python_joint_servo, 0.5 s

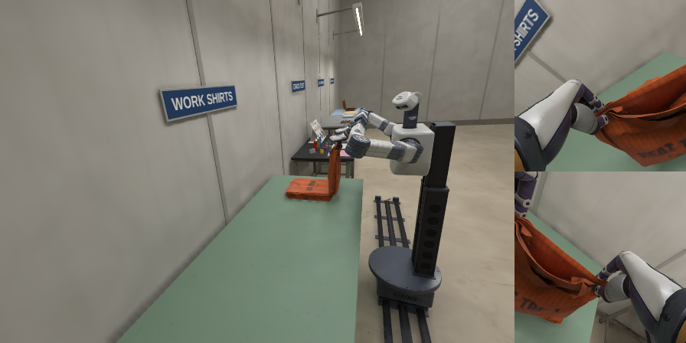R joints 118 44 -92 134 61 -85 88, 477 -100 358, 32 3 -95, 94 8 32, 2, tips 12 35 125, 21 50 126, 8 53 127, -13 47 122, -27 49 109. L joints 109 41 -83 132 57 -97 89, 490 104 359, 33 1 -95, -94 -4 -33, 1, tips 19 -32 124, 21 -50 125, 3 -47 125, -13 -47 122, -28 -49 109. Torso joints 686. Base. Camera 299 1648 795, 41 -85 -33, -91 -40 -11
right.servo_j([2.063, 0.774, -1.601, 2.347, 1.071, -1.484, 1.538])
right.gripper.move(0.002)
right.move_thumb(0.012, 0.035, 0.125)
right.move_index(0.021, 0.050, 0.126)
right.move_middle(0.008, 0.053, 0.127)
right.move_ring(-0.013, 0.047, 0.122)
right.move_little(-0.027, 0.049, 0.109)
left.servo_j([1.900, 0.711, -1.448, 2.301, 1.000, -1.692, 1.557])
left.gripper.move(0.001)
left.move_thumb(0.019, -0.032, 0.124)
left.move_index(0.021, -0.050, 0.125)
left.move_middle(0.003, -0.047, 0.125)
left.move_ring(-0.013, -0.047, 0.122)
left.move_little(-0.028, -0.049, 0.109)
torso.move(0.686)
base.move(0.000, 0.000, 0.000)

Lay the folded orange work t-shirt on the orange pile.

right.servo_j([2.017, 0.772, -1.653, 2.283, 1.043, -1.413, 1.494])
right.gripper.move(0.000)
right.move_thumb(0.020, 0.071, 0.108)
right.move_index(0.019, 0.030, 0.116)
right.move_middle(0.005, 0.040, 0.120)
right.move_ring(-0.013, 0.048, 0.122)
left.servo_j([1.842, 0.712, -1.479, 2.239, 0.968, -1.635, 1.521])
left.gripper.move(0.000)
left.move_thumb(0.019, -0.062, 0.111)
left.move_index(0.019, -0.030, 0.116)
left.move_middle(0.005, -0.037, 0.120)
